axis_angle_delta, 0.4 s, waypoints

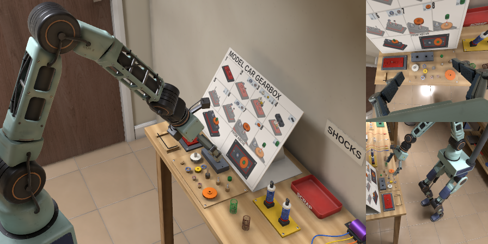R 568 -66 135, 51 1 -86, -3 -100 -3, 138. Base. Camera -190 -873 1104, 50 60 -62, 76 -65 -1

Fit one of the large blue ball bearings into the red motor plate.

position: 1.1 -0.4 -0.8; rotation: -0.31 0.07 -0.95 4.8
base: 0.0 0.0 0.0
